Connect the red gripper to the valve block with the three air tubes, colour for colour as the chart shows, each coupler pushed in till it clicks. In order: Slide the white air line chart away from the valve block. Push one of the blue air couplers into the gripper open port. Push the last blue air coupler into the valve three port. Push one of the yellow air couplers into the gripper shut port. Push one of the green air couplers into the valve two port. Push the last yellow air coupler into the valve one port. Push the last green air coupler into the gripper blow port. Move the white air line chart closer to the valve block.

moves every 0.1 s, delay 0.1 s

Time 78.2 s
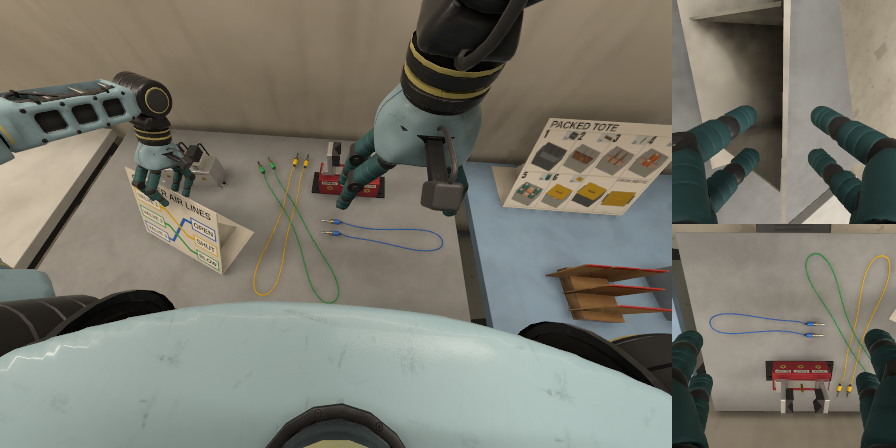C565 R520557287500600500400500507112t519434631i519566631m481566631r481434631e593495267 L397616325478587457460451422036t519526631i519474631m481474631r481526631e387540281

Lt500495500i500505500m500505500r500494500
L501499499t500495500i500505500m500505500r500494500
Lt500495500i500505500m500505500r500494500
Lt500495500i500505500m500505500r500494500
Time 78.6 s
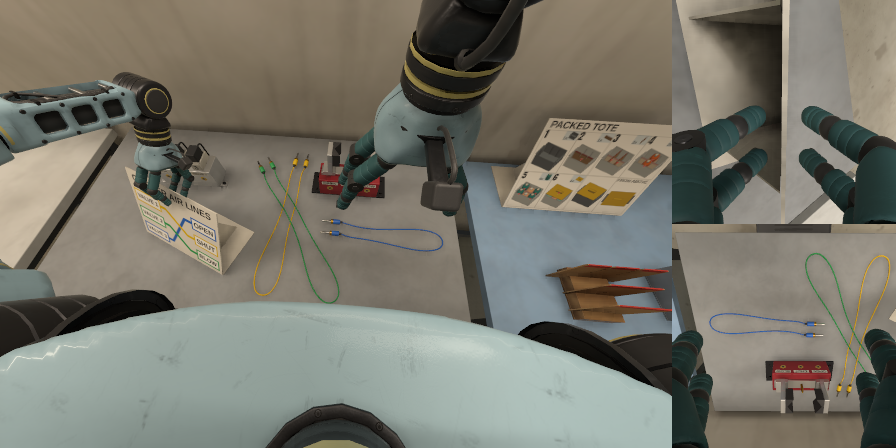C565 R520557287500600500400500507112t519434631i519566631m481566631r481434631e593495267 L397617325478587457460451422023t519519631i519480631m481480631r481519631e387540281

Lt500495500i500505500m500505500r500494500
Lt500495500i500505500m500505500r500494500
Lt500495500i500505500m500505500r500494500
Lt500495500i500505500m500505500r500494500
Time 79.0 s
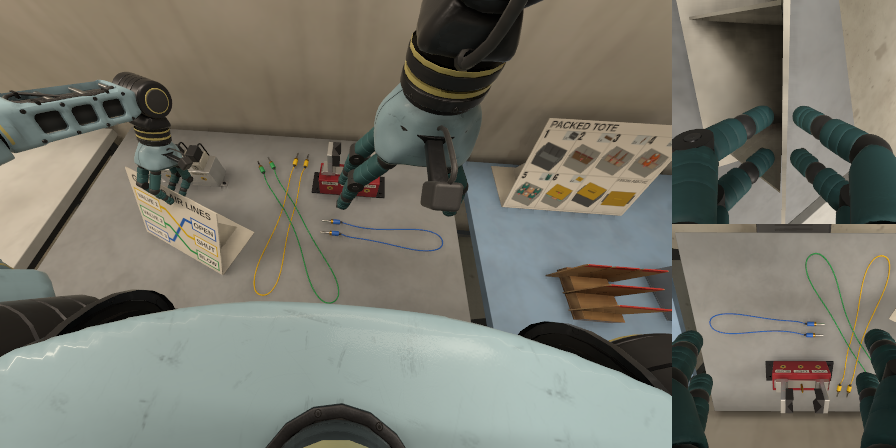C565 R520557287500600500400500507112t519434631i519566631m481566631r481434631e593495267 L397616325478587457460451422011t519513631i519486631m481486631r481512631e387540281

Lt500495500i500505500m500505500r500494500
Lt500495500i500505500m500505500r500499500
Lt500496500i500506500m500506500
Lt500493497i500510496m500510496r500489495
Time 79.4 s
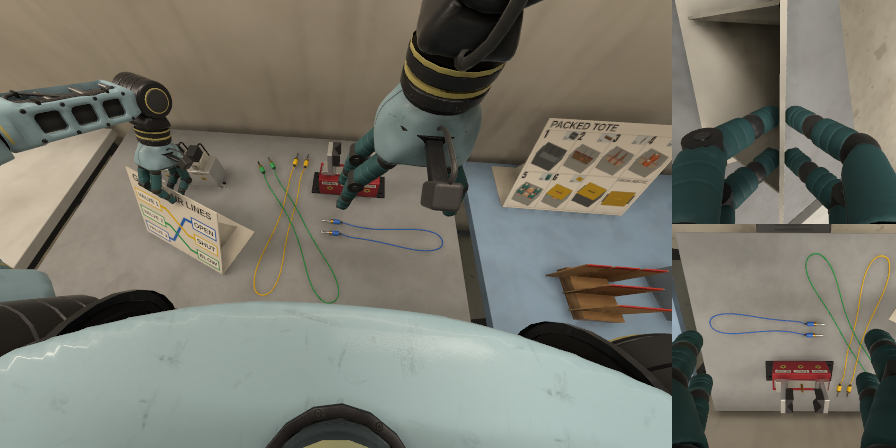C564 R520557287500600500400500507112t519434631i519566631m481566631r481434631e593495267 L397616325478587457460451422000t519507632i519491632m481491632r481508632e387540281

Lt500482489i500525484m500526484r500471482
L501500498t500473481i500537470m500537470r500460468
Lt500472480i500540466m500539466r500459465
Li500539467
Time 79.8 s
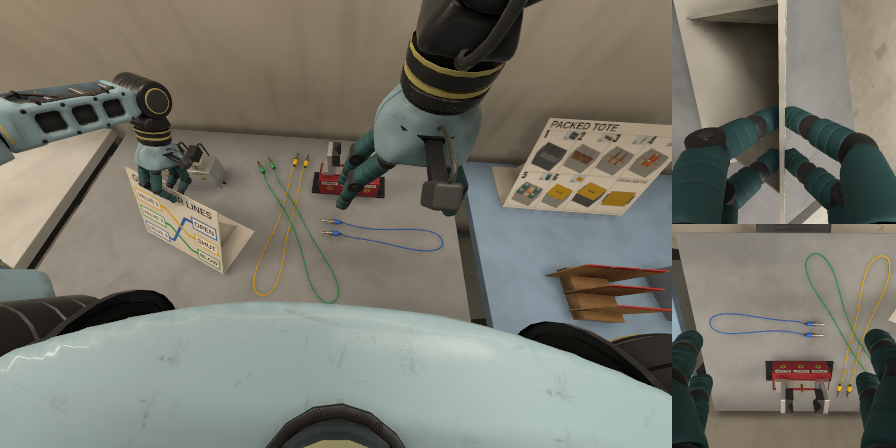C565 R520557287500600500400500507112t519434631i519566631m481566631r481434631e593495266 L397617325478587457460451422000t519505630i519493631m481493631r481505631e387540281

Lt500474481
hold
L501500498
L499497498
L497492497
L489489495
L480491493
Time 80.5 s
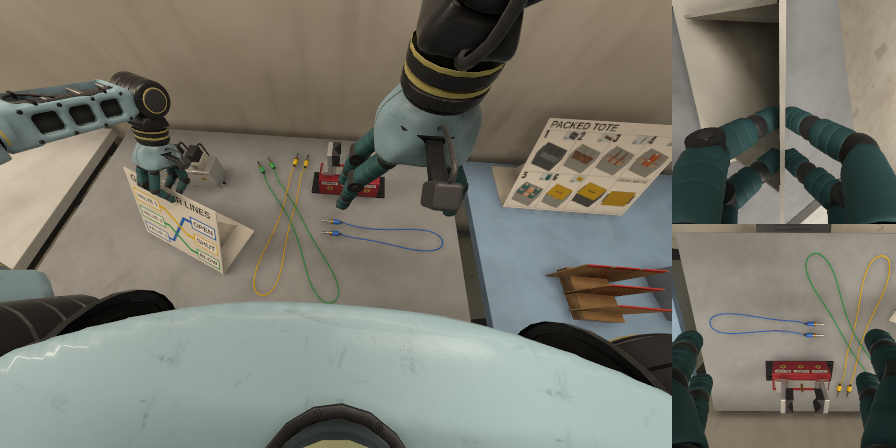C565 R520557287500600500400500507112t519434631i519566631m481566631r481434631e593495266 L397616324478587457460451422000t519505630i519493631m481493631r481505631e387540280

L468494490
L459496488
L453497486
L451498485
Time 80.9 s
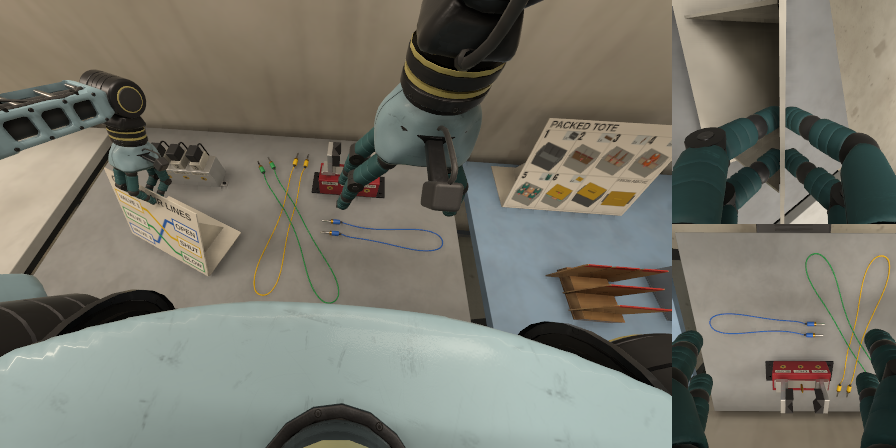C565 R520557287500600500400500507112t519434631i519566631m481566631r481434631e594495266 L385614321479588457460452422000t519505630i519493631m481493631r481505631e383540275

L450499485
L450499485
L449499485
L449499484
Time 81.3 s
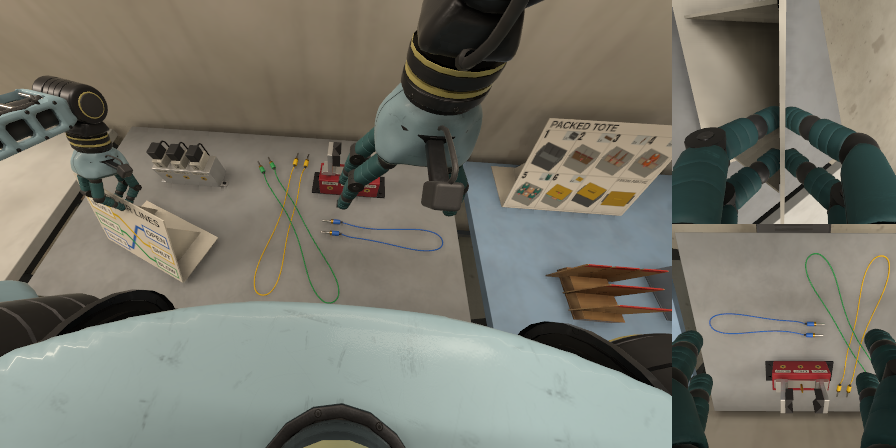C565 R520557287500600500400500507112t519434631i519566631m481566631r481434631e594496267 L369614317479588457460452422000t519505630i519493631m481493631r481505631e380542268

L450498484
L452498485
L458499487
L467501490t500474483i500539467r500460466
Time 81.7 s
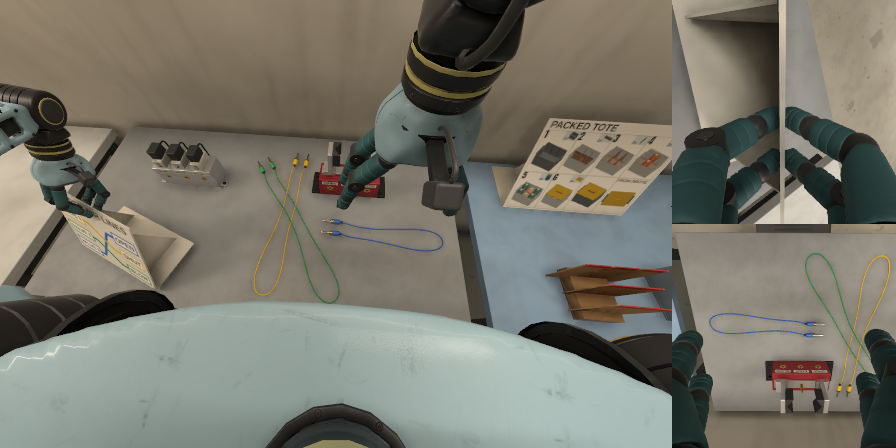C564 R520557287500600500400500507112t519434631i519566631m481566631r481434631e594496267 L352614312479588457460452422000t519505630i519493631m481493631r481505631e378544264

L478504493
L488507496
L495507497
hold
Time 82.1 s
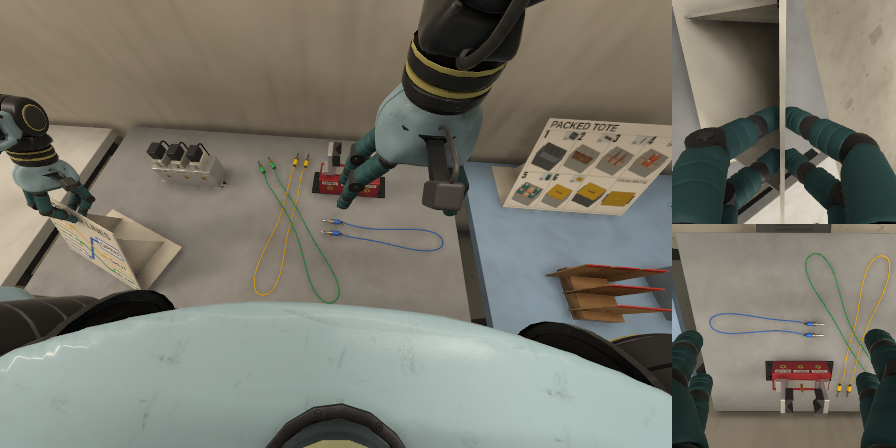C564 R520557287500600500400500507112t519434631i519566631m481566631r481434631e594496267 L344616310479588457460452422000t519505630i519493631m481493631r481505631e379544264

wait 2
L501499499t500475484i500538469m500538469r500462469
Lt500487494i500521488m500521488r500479488
Lt500501500i500499500m500499500r500501500
L501498500t500502500i500498500m500498500r500502500
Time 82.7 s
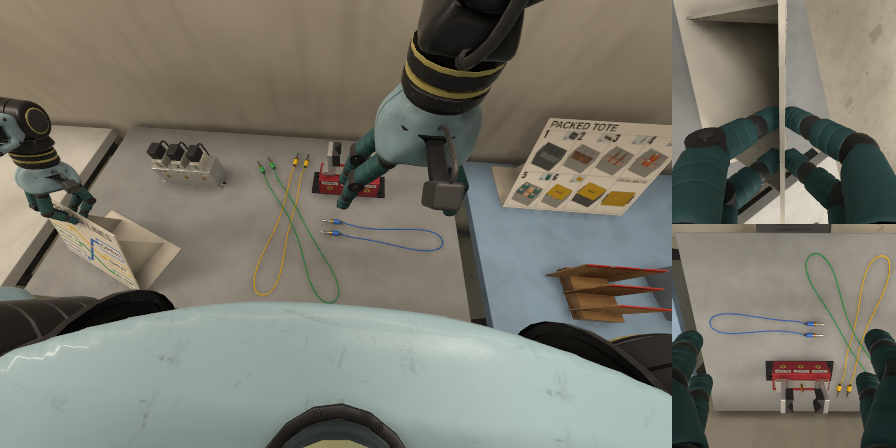C564 R520557287500600500400500507112t519434631i519566631m481566631r481434631e594496267 L344617310478587457460451422000t519506630i519493631m481493631r481506631e378545264

Lt500504500i500496500m500496500r500504500
Lt500511500i500489500m500489500r500512500
L502497500t500516500i500485499m500485499r500517499
L503493501t500512501i500489500m500489500r500513500
